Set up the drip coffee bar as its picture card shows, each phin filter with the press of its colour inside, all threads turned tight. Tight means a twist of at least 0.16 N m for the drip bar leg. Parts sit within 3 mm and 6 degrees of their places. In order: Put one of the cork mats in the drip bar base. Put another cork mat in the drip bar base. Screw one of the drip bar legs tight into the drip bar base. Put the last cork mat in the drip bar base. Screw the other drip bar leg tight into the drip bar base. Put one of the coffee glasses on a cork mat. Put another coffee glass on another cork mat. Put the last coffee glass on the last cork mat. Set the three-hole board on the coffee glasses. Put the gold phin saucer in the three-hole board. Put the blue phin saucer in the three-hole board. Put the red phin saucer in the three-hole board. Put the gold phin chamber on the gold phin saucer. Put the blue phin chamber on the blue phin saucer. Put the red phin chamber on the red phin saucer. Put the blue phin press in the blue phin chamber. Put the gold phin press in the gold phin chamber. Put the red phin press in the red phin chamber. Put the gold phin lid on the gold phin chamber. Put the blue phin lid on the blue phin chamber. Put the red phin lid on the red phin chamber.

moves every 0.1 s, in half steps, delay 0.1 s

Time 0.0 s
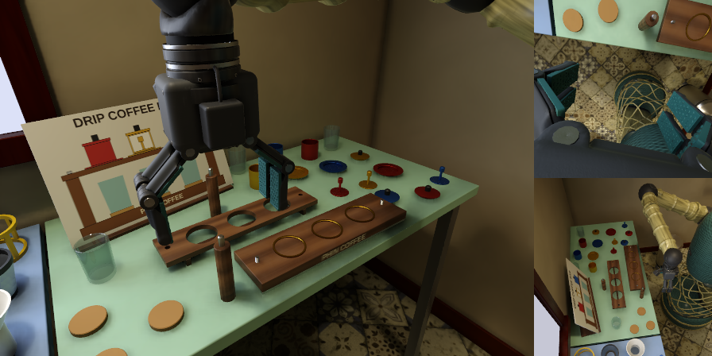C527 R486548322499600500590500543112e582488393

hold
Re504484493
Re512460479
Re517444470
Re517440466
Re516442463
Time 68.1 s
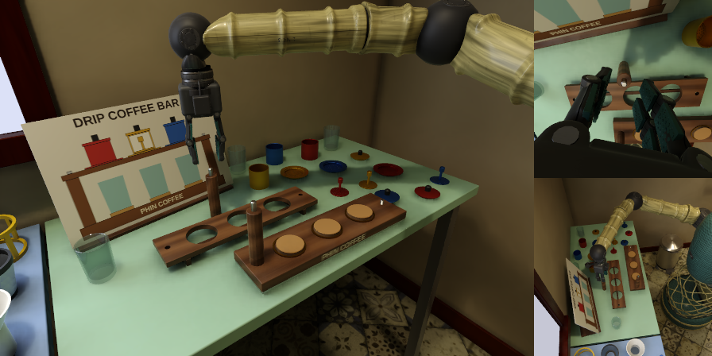C527 R465566414500600499597501524042e585511416

R501552503
R500552500
R500548500
R500546500
R500542500
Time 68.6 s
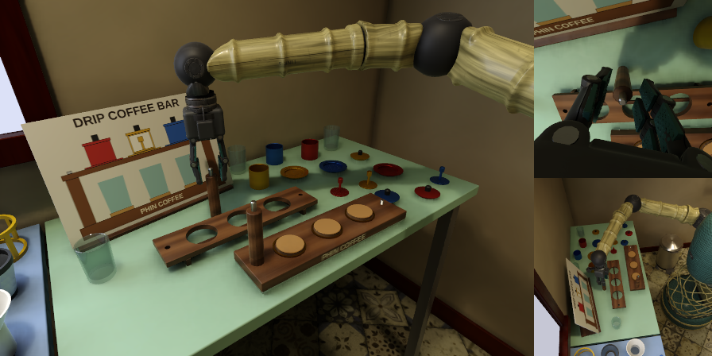C527 R465580415500600499597500524042e585516418

R501534498
R501518498
hold
hold
R498498499500500500460
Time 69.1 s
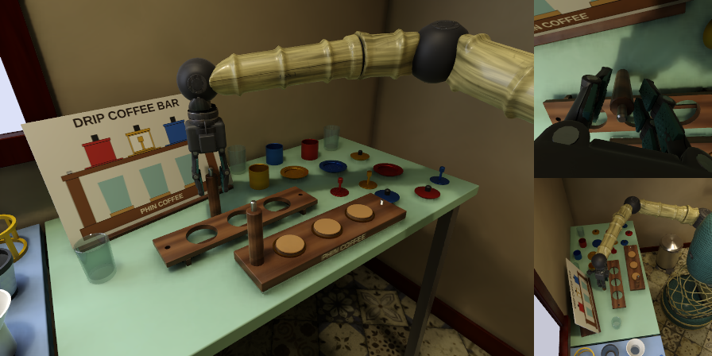C527 R465586415500600499597500524042e585520419

R498500499500500500460
R500500500500500500460
R500500500500500500474
hold
hold
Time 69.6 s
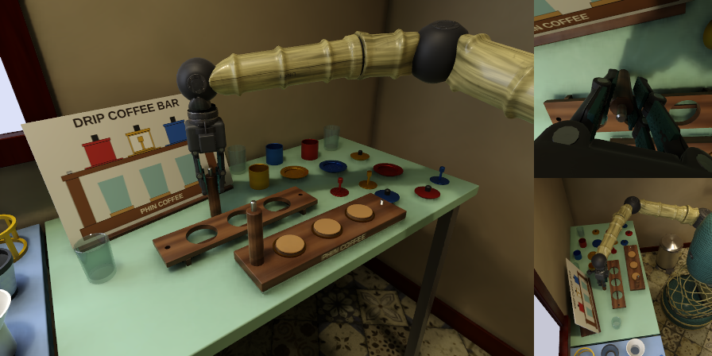C527 R465586415500600499597501524024e585520419

hold
hold
hold
R505476498502498501500
R514454498502496501500
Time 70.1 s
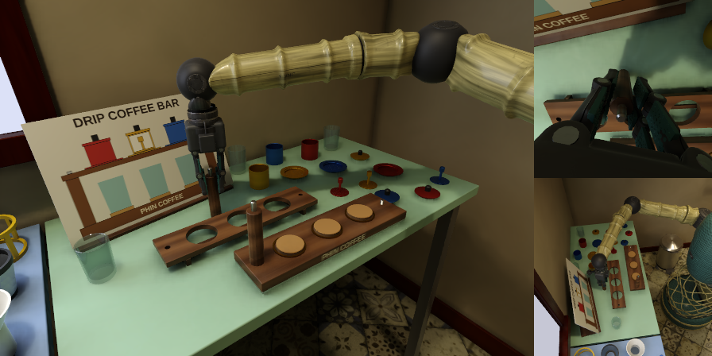C527 R465585415500600499597500524024e585520419

R543438499500490500500
R574440499498482499500
R595446498498476499500
R602454497501472498500
R603458495499470497500
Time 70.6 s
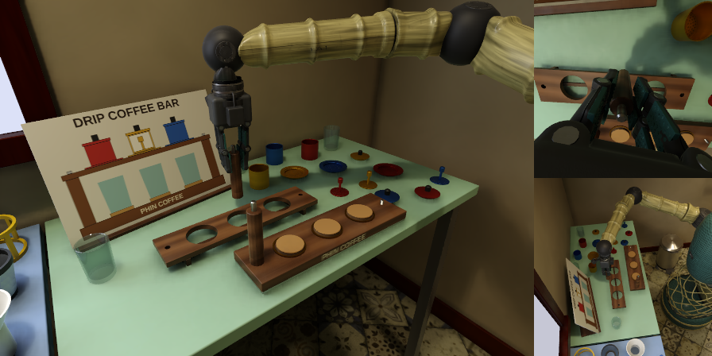C527 R482571414499600500592501539025e599512423

R604460498499468497500
R608464498498466499500
R609472496498466499500
R611478497499464497500e605508514
R611484497499464497500
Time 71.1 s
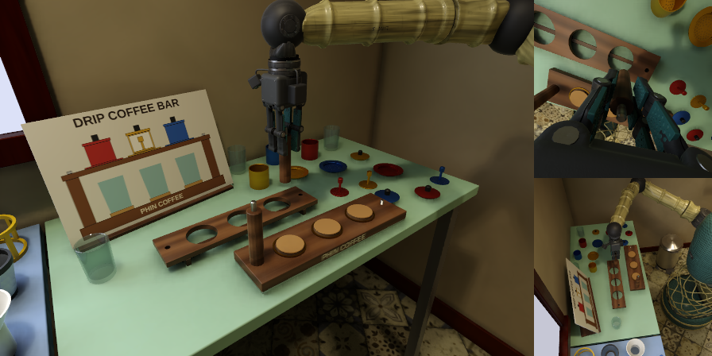C527 R507562413498600500578501562025e627509428

R611494497499464497500
R611500497499466497500
R612506495499468497500
R612512495499468497500
R611516497499470497500
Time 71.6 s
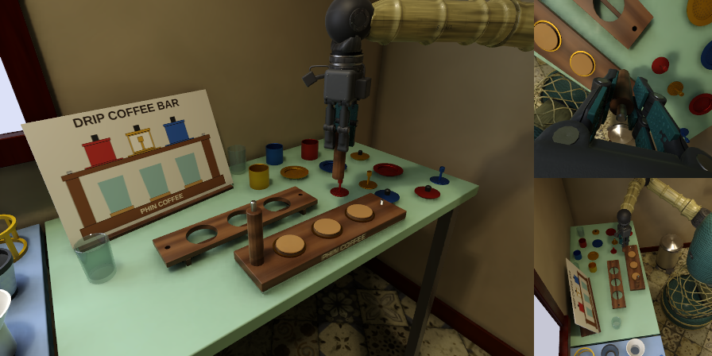C527 R537561412499600501555500584025e656513429

R608518498499474497500e603536486
R593526497498480499500
R571536497498486499500
R538536499499492497500
R512530499
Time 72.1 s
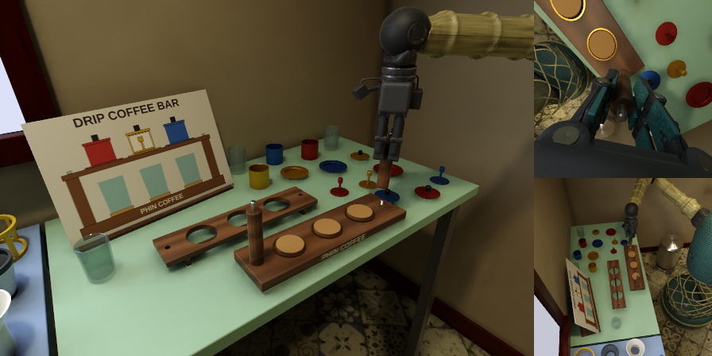C527 R564568411499600500535500594024e682521425

R501518498
hold
hold
hold
hold
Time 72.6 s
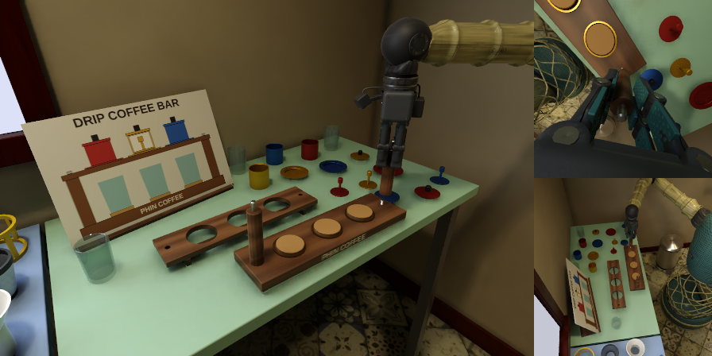C527 R565572411500600500535500594024e684523425

hold
R498498499
hold
hold
R498500499
